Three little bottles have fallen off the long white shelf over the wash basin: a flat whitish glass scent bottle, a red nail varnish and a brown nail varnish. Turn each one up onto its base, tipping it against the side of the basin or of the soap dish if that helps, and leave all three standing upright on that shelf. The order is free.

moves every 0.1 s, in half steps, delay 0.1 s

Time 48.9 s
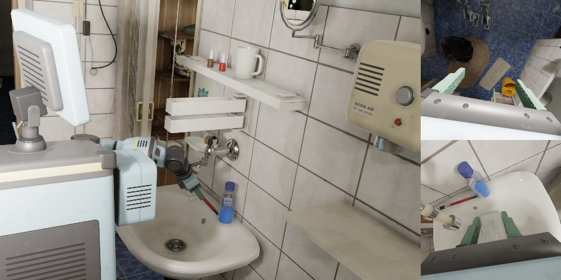C520 R511688623549578539543517411046e408644594 L306595535499600500413500450110e290578470

R534400469495512481500e497462500
R533400470493510481500e502464501
R530396473491506479500e503464500
R531396476492504478500e503470500
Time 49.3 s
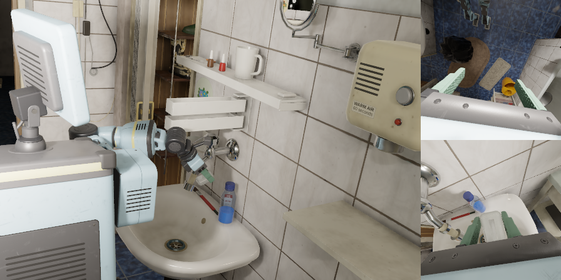C520 R518665616563572531538507408046e407635594 L306595535499600500413500450110e290578470

R528394479495500478500e506470500
R525394482497496476500e506470500
R524392484501494474500e506468500
R523392485503490474500e507466501
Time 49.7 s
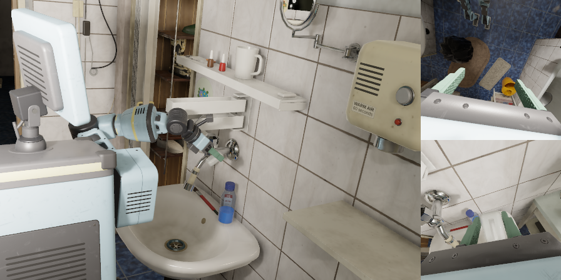C520 R524642612574561530539497408046e409628594 L306595535500600501413500450110e291578470

R522390487505488473500e511462499
R523390488508488472500e513460497
R522390490510488472500e516460500
R521390491512486471500e518462500
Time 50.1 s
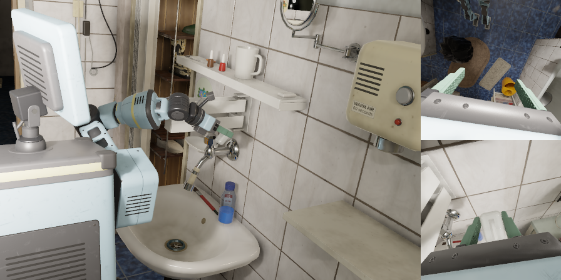C520 R529618609581543539546493411046e411619594 L306595535499600501413500450110e291578470

R522390492513486469500e522464502
R522388492516488469500e527464502
R524394494516490469500e529474509
R524396497519492469500e535478511
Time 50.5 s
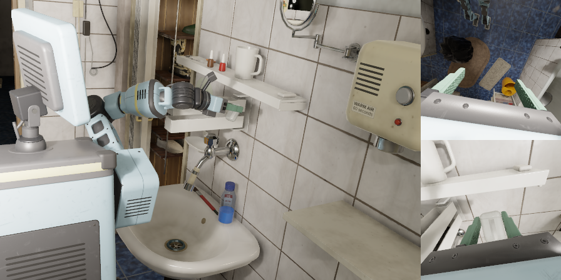C520 R534594607584520550552491415046e416611594 L306595535500600500413500450110e291578470

R526402501520494467500e540486515
R528404500521496468500
R533412504520500470500
R538422508523506472500
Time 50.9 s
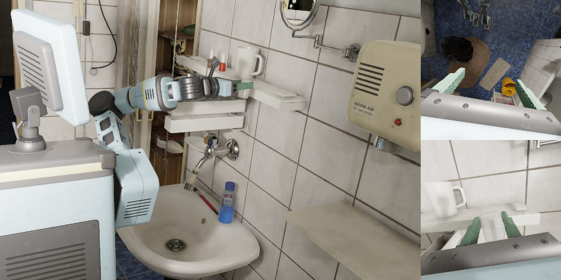C520 R540572607584492554553491416046e424607597 L306595535500600500413500450110e290578470

R544444516524510478500e546522526
R550464521522512487500e548524524
R555488525516510493500e549524523
R553508524510506498500
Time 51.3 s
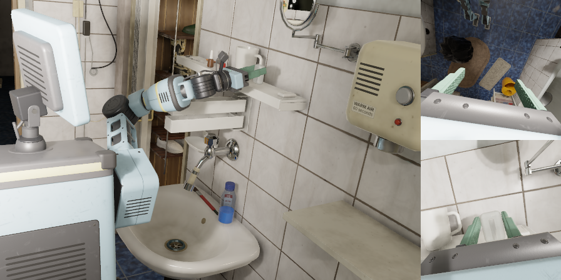C520 R551561610585473544546497411046e435610602 L306595535500600500413500450110e290578470

R541520519
R528524513
R513524506
R504522501
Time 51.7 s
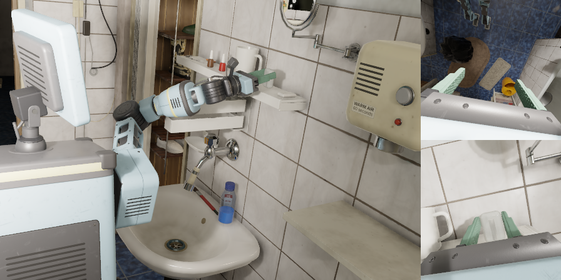C520 R559566614586471542544500410046e444615606 L306595535500600501413500450110e290578470

R500516500
R499510502
R500508500500500500500
hold
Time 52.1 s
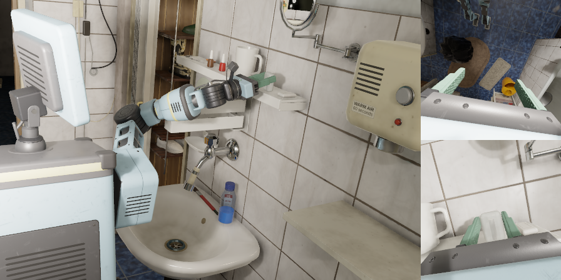C520 R559568614586470542544500410046e444618607 L306595535500600501413500450110e290578470

hold
hold
R502508501499500502511
hold
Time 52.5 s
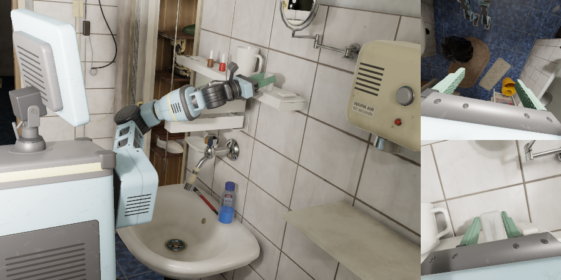C520 R559568614586470542544500410052e445619607 L306595535500600500413500450110e290578470

R500504500499500502500
hold
R497498497
R488498495
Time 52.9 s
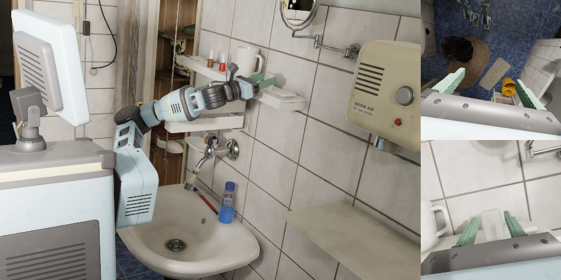C520 R559569614586471542544500410057e444619607 L306595535500600501413500450110e290578470

R478496492e475490492
R460490482
R444484471500500500505
R432486466e436490480
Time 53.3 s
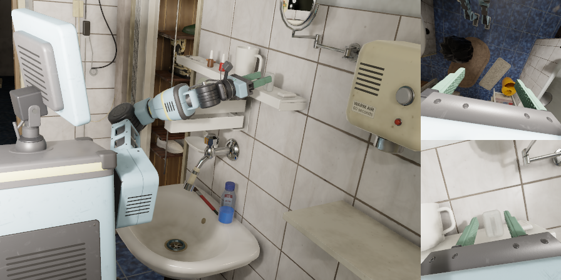C520 R553567611586471542544500410057e440618606 L306595535499600501413500450110e291578470

R427488462500500500514e430488475
R428492461e432492472
R434498463500500500504e437498473
R451498472
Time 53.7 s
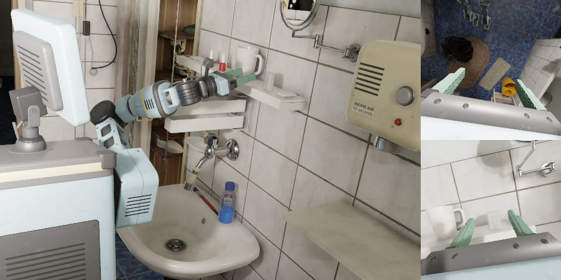C520 R535565602586471542544500410077e422616599 L306595535499600501413500450110e291578470

R469500481
R486500491
hold
R500500500
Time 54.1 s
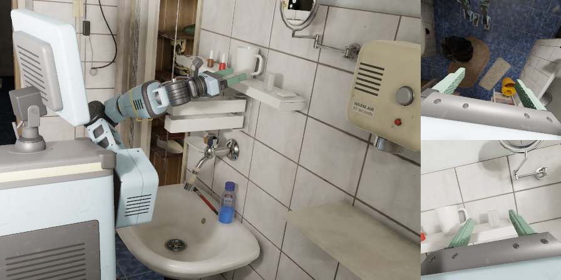C520 R531565599586471542544500410077e418616597 L306595535499600501413500450110e290578470

hold
hold
hold
hold
hold
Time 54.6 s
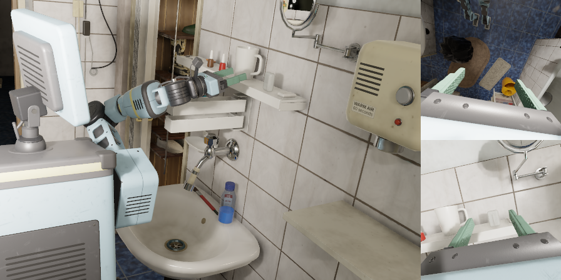C520 R531565599586471542544500410077e418616597 L306595535500600501413500450110e290578470

hold
hold
hold
hold
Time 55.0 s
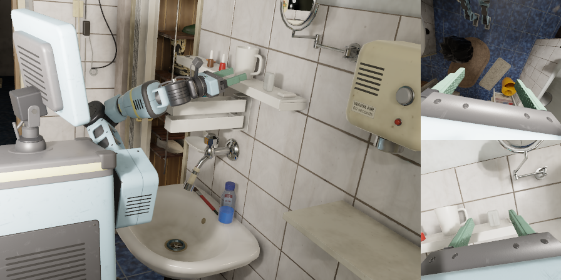C520 R531565599586471542544500410077e418616597 L306595535500600500413500450110e290578470

hold
hold
hold
hold
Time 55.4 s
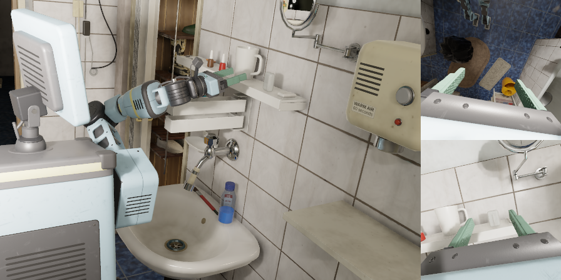C520 R531565599586471542544500410077e418616597 L306595535500600500413500450110e290578470

done
